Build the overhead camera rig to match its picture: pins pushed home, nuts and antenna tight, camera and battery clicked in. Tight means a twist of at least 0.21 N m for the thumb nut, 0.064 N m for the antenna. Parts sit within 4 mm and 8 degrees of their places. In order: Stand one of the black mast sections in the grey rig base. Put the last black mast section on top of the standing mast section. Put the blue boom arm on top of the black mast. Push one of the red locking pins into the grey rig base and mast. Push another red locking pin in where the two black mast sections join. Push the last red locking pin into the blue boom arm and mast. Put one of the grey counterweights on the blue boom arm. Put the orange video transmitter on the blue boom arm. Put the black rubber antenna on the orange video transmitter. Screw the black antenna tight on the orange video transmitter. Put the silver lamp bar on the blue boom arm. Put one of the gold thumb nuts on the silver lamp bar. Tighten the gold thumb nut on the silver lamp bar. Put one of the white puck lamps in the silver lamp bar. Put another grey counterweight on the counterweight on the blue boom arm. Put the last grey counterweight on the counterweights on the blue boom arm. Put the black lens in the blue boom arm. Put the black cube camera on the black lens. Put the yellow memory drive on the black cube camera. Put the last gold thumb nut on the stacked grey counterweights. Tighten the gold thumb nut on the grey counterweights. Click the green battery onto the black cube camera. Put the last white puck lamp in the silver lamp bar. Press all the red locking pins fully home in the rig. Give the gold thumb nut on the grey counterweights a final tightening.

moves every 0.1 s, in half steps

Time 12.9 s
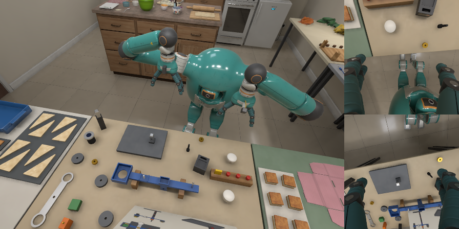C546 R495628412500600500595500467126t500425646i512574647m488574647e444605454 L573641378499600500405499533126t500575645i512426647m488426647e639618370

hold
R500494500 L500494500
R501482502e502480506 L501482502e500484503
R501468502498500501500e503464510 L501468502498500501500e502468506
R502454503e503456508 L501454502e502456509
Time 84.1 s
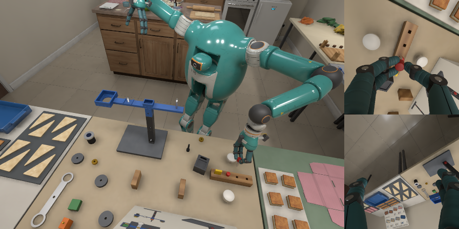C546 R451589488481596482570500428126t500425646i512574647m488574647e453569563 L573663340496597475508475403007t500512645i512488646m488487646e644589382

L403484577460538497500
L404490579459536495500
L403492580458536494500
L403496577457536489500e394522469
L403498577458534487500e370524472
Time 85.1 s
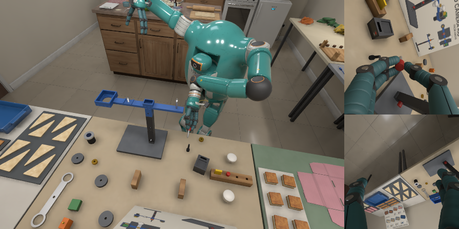C546 R451589488481596482570500428126t500425646i512574647m488574647e452569563 L521661380485554417445426462007t500512645i512488646m488487646e582600377

L404506579454520475500e312462610
L405508576454518472500e325460640
L405508576454516469500e345472663
L405506576454512469500e376496672
L405506573456510471500e412532656
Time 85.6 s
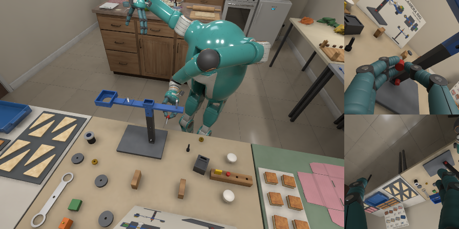C546 R451589489481596482570500428126t500425646i512574647m488574647e453569563 L494661399482518403423436502007t500512645i512488646m488487646e539593414

L409506555458506471500e445556623
L420506530464504475500e468562591
L448504497479502486500
L477502472494502495500
L495504474
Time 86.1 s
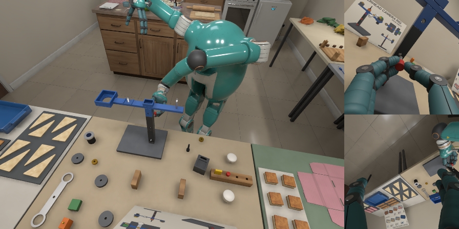C546 R451589488481596481570500428126t500425646i512574647m488574647e453569563 L480660401482500402415450515007t500512645i512488646m488487646e530604434

hold
hold
hold
L496498491502496499500
L493498480503492500500
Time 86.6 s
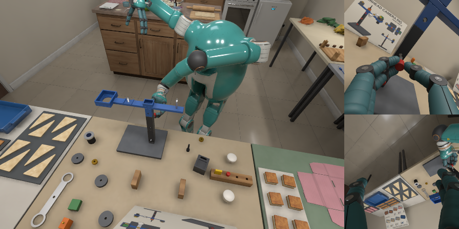C546 R451589489481596481570500428126t500425646i512574647m488574647e453569563 L479660399484501401414450514007t500512645i512488646m488487646e531604433

L492500476503494500500
L495500476
L494500472
L493500468
L493500468
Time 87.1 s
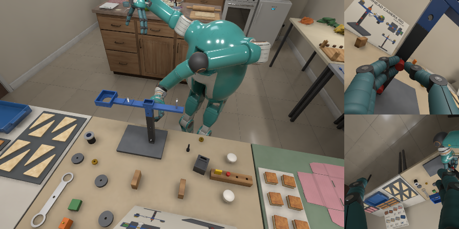C546 R451589488481596481570500428126t500425646i512574647m488574647e453569563 L478660392486502401414450512007t500512645i512488646m488487646e532604430

L497500472
L496500478
L496500485
L498500491
hold
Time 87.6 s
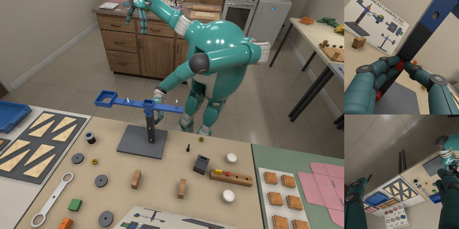C546 R451589489481596481570500428126t500425646i512574647m488574647e453569563 L477660388485502401414450512007t500512645i512488646m488487646e532605428

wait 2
L499500498t500496498i500504499m500505498
L500500500t500499500i500501500m500500501
Lt500502500i500498500m500498500
L500500500t500503500i500497500m500497500
L500500500t500504500i500496500m500496500
Li500496500
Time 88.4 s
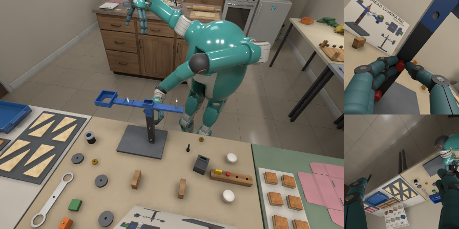C546 R451589488481596482570500428126t500425646i512574647m488574647e453569563 L477660388485502401414450512014t500515645i512485646m488484647e532605428

Lt500503500i500498500
hold
Lt500502500i500499500
hold
L501500504t500503500i500497500m500498499
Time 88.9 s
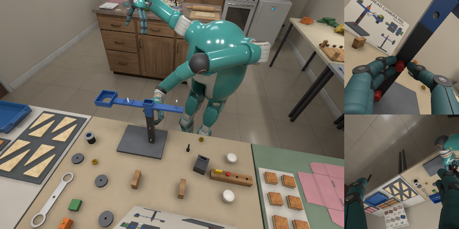C546 R451589488481596481570500428126t500425646i512574647m488574647e453569563 L477660388485502401414450512019t500518645i512483646m488483647e532605428

L506500525
L517500542504498502500m500498500
L542502526520498513500
L568504494534496525500e525440436
L586504458545492534500e549428401
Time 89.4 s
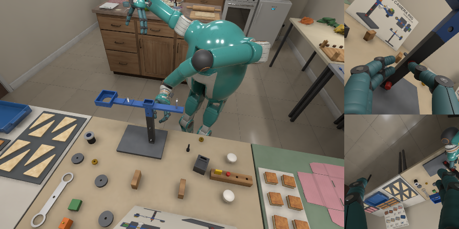C546 R451589489481596481570500428126t500425646i512574647m488574647e453569563 L488662392486516402421438501023t500521645i512480646m488480647e534598422

L594506435553488535500
L598504424557482537500
L598506424556478535500
L599506426555474534500
L598506424554472532500
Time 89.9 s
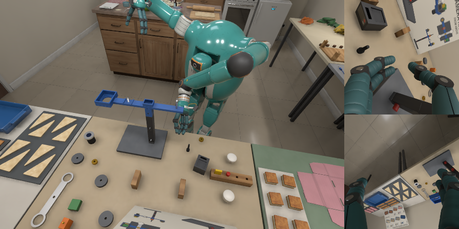C546 R451589488481596481570500428126t500425646i512574647m488574647e453569563 L514664373489559420449427454023t500521645i512480646m488480647e563583390

L599506422553468528500
L597508423554466525500e663480444
L597508423554462522500e658484465
L598508424552460519500
L599508422551458515500
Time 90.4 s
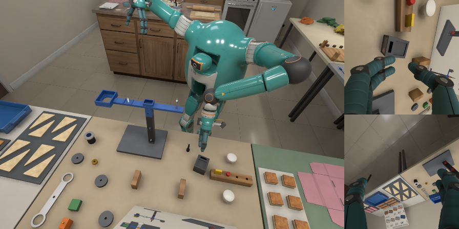C546 R451589489481596481570500428126t500425646i512574647m488574647e453569563 L541668353494588454487453413023t500521645i512480646m488480647e605578376

L599510419550456510500
L597510420549454506500
L594514425550456503500
L584526435543460501500
L568538447533466498500
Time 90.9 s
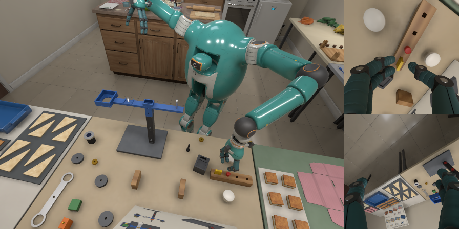C546 R451589488481596481570500428126t500425646i512574647m488574647e453569563 L566673334499600494526494404023t500521645i512480646m488480647e624584376

L540544470520480497500e486530491
L513542490
L500526500
hold
hold
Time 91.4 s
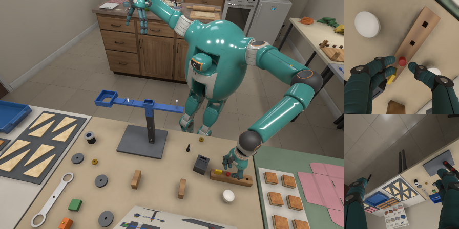C546 R451589489481596481570500428126t500425646i512574647m488574647e453569563 L569680332500600500532500405023t500521645i512480646m488480647e621590375

hold
L498512497
L496524491t500496500i500504500m500505500
L497528492
L499524498t500496500i500504500m500506500
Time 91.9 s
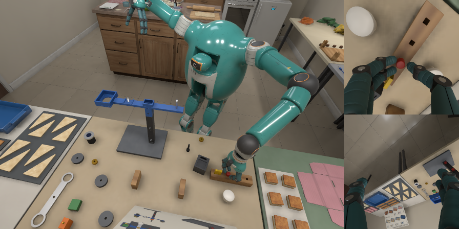C546 R451589488481596482570500428126t500425646i512574647m488574647e453569563 L568684331500600500532500405017t500518645i512483646m488484647e619592374

L500514500t500496500i500505500m500506500
L500506500t500496500m500506500
Lt500496500i500505500m500506499
Lt500501500i500502500m500506499
Lt500497499i500502499m500503499
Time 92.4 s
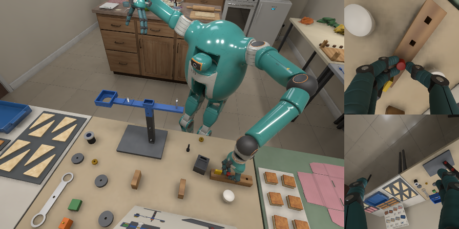C546 R451589489481596481570500428126t500425646i512574647m488574647e453569563 L568686331500600500532500405010t500516646i512487647m488490647e619593374

Lt500492497i500505498m500505498
L502496499t500488495i500507497m500506497
L500472500
L500446500i500509497m500507497
L497428502497502500500e513460508
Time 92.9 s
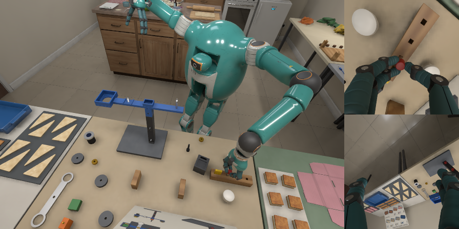C546 R451589488481596481570500428126t500425646i512574647m488574647e453569563 L568678331500600500532500405006t500513645i512487646m488491646e621591374

L494426509496504501500e516456511
L487430532488512501500
L479432556480522503500
L468440584468532501500
L458442601461538501500
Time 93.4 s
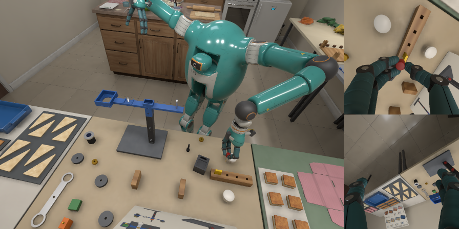C546 R451589488481596482570500428126t500425646i512574647m488574647e453569563 L562660345497598480513480403006t500513645i512487647m488491646e629578379

L457444609459540498500
L456444612458540494500e484462509
L452446613457540492500e454456505
L448448608454540489500
L439452603452538486500
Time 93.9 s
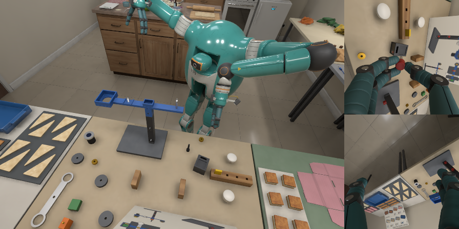C546 R451589489481596481570500428126t500425646i512574647m488574647e453569563 L549645373490582444476443421006t500513645i512487647m488491646e622567381

L431460599451536481500
L420468590450534477500
L409474583449532475500
L399482572450528473500
L391490564448524471500
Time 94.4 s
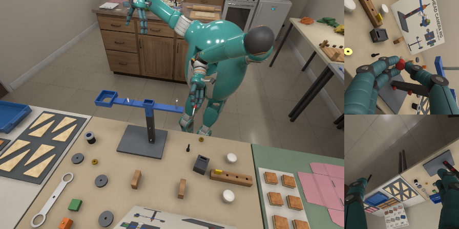C546 R451589488481596482570500428126t500425646i512574647m488574647e453569563 L525636395485551415443425465006t500513645i512487647m488491646e573561393

L383498554449520468500e343504637
L382504546449518468500e365496668
L379504542450516470500t500491497i500510496m500506498e390508677
L380508540452512469500e410544657
L385508523457508469500e435568611
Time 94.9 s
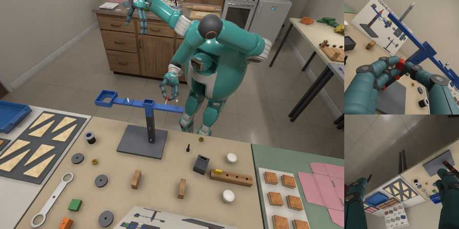C546 R451589489481596482570500428126t500425646i512574647m488574647e453569563 L492636406483512402420440506006t500513645i512487647m488491646e538566434

L398506504462506473500
L434506479477504482500
L471504464e494524485
L492502469499502498500e501508474
L499502486
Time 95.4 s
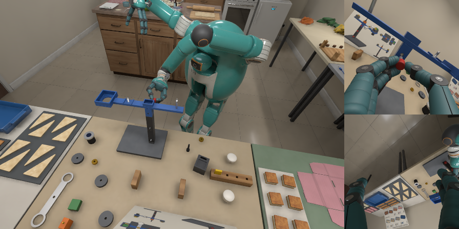C546 R451589488481596482570500428126t500425646i512574647m488574647e453569563 L480636401482500402415450516006t500513645i512487647m488491646e532578440

hold
hold
L494504495496494501500
L490504490493490500500
L490504487494492499500
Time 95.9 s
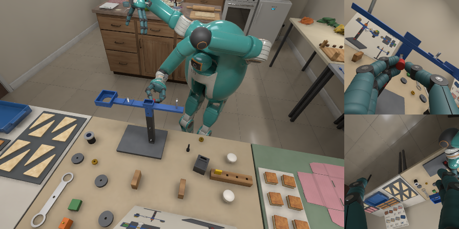C546 R451589488481596482570500428126t500425646i512574647m488574647e453569563 L479636399487497401414450513006t500513645i512487647m488491646e531581441

L494500485
L495502484498498501500
L496500481
L495500474
L495500466
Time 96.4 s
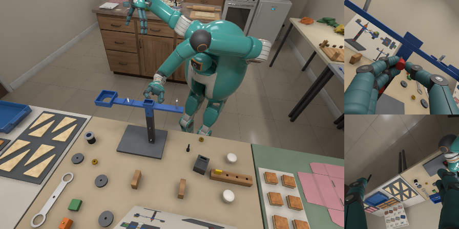C546 R451589489481596481570500428126t500425646i512574647m488574647e453569563 L478636394488495401414450513006t500513645i512487647m488491646e531583439

L494500469
L495500474
L496500481
L498500484
hold
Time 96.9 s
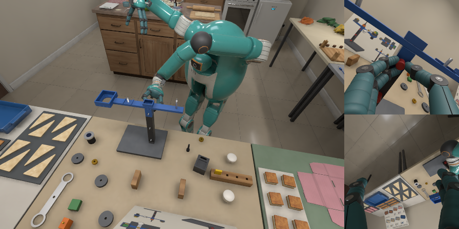C546 R451589489481596481570500428126t500425646i512574647m488574647e453569563 L477636388488495401414450513006t500513645i512487647m488491646e532583435

L499500496
hold
hold
L500500500t500493498i500508497m500504499
Lt500498499i500503499m500501500
L500500500t500501500i500499500m500499500
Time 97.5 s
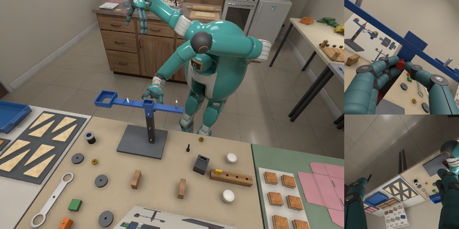C546 R451589489481596481570500428126t500425646i512574647m488574647e453569563 L477636388488496401414450513007t500513645i512487647m488491647e532583435

L501500502t500502500i500498500m500498500
Lt500503500i500497500m500496500
Lt500504500i500496500m500496500
Lm500496500
Lt500501500i500498500m500497500
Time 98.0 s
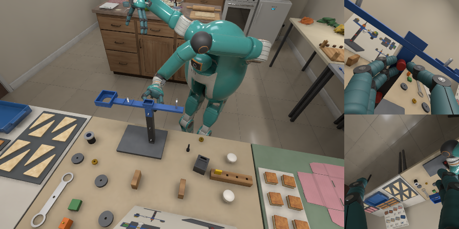C546 R451589488481596481570500428126t500425646i512574647m488574647e453569563 L477636388488495401414450513016t500518645i512483647m488487646e532583435

Lm500497500
Lm500498500
Lm500499500
R499504498t500504500i500496500m500496500 L501500504m500501500
R488522487502500499500t500512500i500488500m500488500 L508498527501500502500m500501500
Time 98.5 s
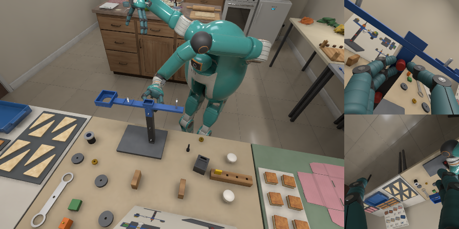C546 R451589488481596481570500428126t500426646i512573647m488573647e453569563 L477636388488495401414450513017t500518645i512482647m488485646e532583435

R475546474503500498500 L519496546505500506500m500498500
R462572459504502495500t500510499i500490499m500490499 L545486541519500518500m500497500
R453590450505502494500t500507499i500489499m500489499 L573470521532500533500e539408466
R449596445505500494500t500506500i500489500m500489500 L596454496544496549500t500501500
R450600443505500494500t500506500i500488500m500488500 L612448479554490559500
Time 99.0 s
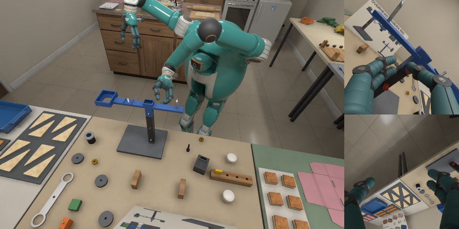C546 R440608478486598486569500428096t500441645i512554646m488554646e448573557 L492631395487513402429430500018t500518645i512482647m488483646e540565429

R450600443505502494500t500506500i500487500m500487500 L618448472558482561500
R448600444505502494500t500507500i500489500m500489500 L620446470560476560500
R451596447505502496500t500508500i500495500m500495500e478528444 L616446471557472557500e669430402
R452592449505502496500t500509500i500497500m500497500e480528440 L613448471554470552500e681442428
R452588449504500495500t500509500e481534437 L611452472553464548500e691466442
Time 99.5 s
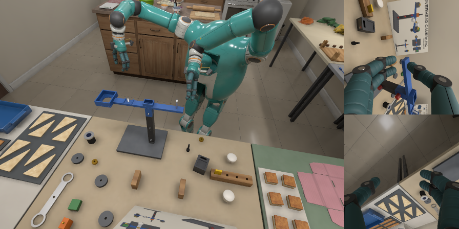C546 R427635463492599492568500427073t500452645i512542647m488542647e442581541 L523618389486554417478417449019t500519645i512482647m488483646e581543403

R452590449504500495500t500501500i500495500m500495500e484540435 L608452472553460545500e699494449
R451594447506502495500t500501500i500499500m500499500 L612452469555456541500e705522460
R451594444506502495500t500504500i500497500m500497500 L615450467556452538500e700544478
R452594446505502496500t500513499i500492499m500492499 L619448466557446537500e685564494
R454588452505502496500t500503500i500501500m500501500 L619450466558442531500e658572507
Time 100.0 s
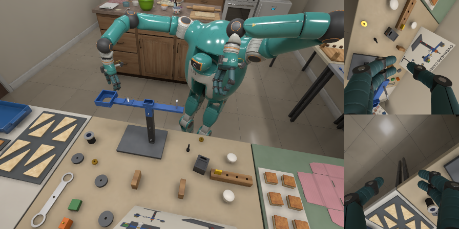C546 R414660449498600498567500426061t500460645i512537646m488537646e439594521 L554606382485584448535455418019t500519645i512482647m488483646e635551395

R463570460503500498500 L613454468555442524500
R472550469502500499500 L604454470552444516500
R482530483 L586464475543454511500
R494512492500500500500 L564474482531466504500
R499500498 L539484489518478501500
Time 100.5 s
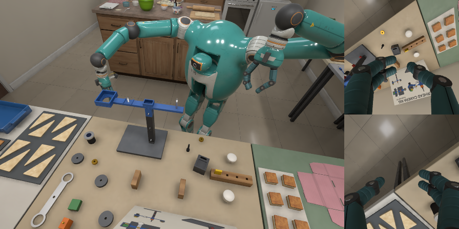C546 R408672443500600500567500425064t500459645i512540646m488540646e441602508 L579596376485597482573498432019t500519645i512482647m488483646e656565399

L516494495
hold
hold
R500500500
B501499502
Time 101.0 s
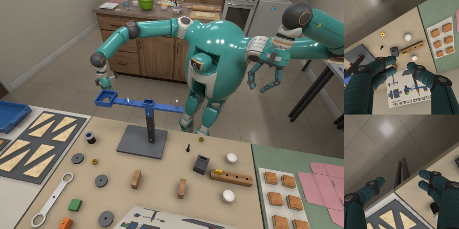C546 R408672443500600500567500426064t500459645i512540646m488540646e441602508 L581595376486598484576500435019t500519645i512482647m488483646e657566399

B502497506
B505493512
B508489518
B511485524
B513482530
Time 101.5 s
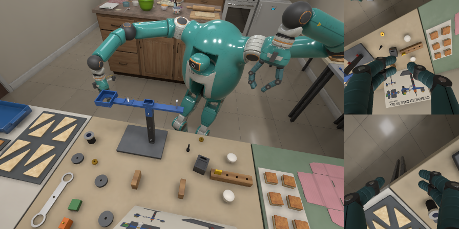C546 R406672435500600500571500429064t500459645i512540646m488540646e435602502 L582595377487598483579500439019t500519645i512482647m488483646e657566404

B515480535
B518477540
B520474545
B522471550
B524470553
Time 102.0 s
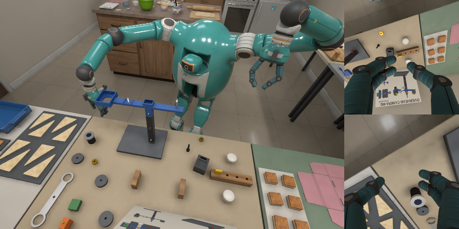C546 R401672410500600500581500441064t500459645i512540646m488540646e420602481 L584595381490598481588500452019t500519645i512482647m488483646e654566419

B526468557
B527466560
B528465562
B529464563
B529463565
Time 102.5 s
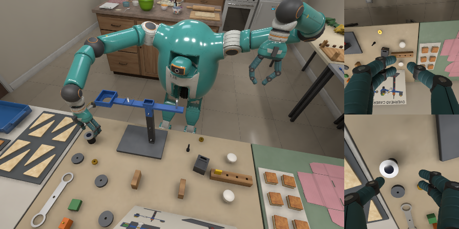C546 R401672375500600500592500461064t500459645i512540646m488540646e403602448 L586595387494598480596500473019t500519645i512482647m488483646e645566440

B530462566
B530462566
B530463566
B529464565
L502500499 B528465563
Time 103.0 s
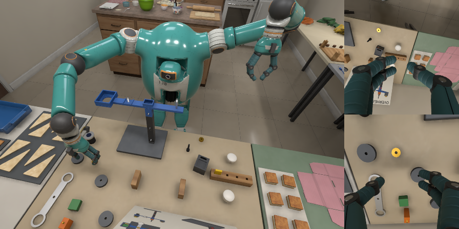C546 R411672336500600500599500485064t500459645i512540646m488540646e395602408 L586595394499598479600500498019t500519645i512482647m488483646e631566460

B527466560
B526467558
B525468556
B523470551
B521472547
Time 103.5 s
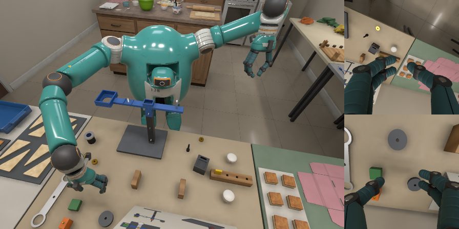C546 R426672306500600500600500506064t500459645i512540646m488540646e395602372 L585595399504598479598500519019t500519645i512482647m488483646e615566474

B519475543
B517478539
B514481533
B512485527
B509488521
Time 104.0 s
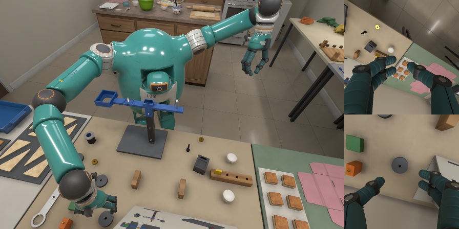C546 R439672288500600500598500520064t500459645i512540646m488540646e400602350 L584595403507598480595500532019t500519645i512482647m488483646e604566480

B506491515
B504494509
hold
hold
hold
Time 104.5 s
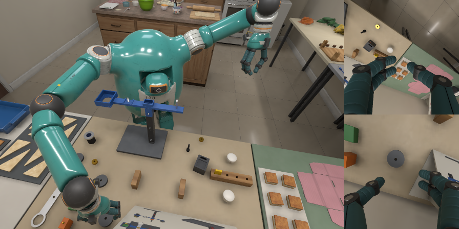C546 R442672285500600500597500522064t500459645i512540646m488540646e401602345 L584595404507598480594500535019t500519645i512482647m488483646e601566482

hold
hold
R497504500
R488524507500502500500
R478546514
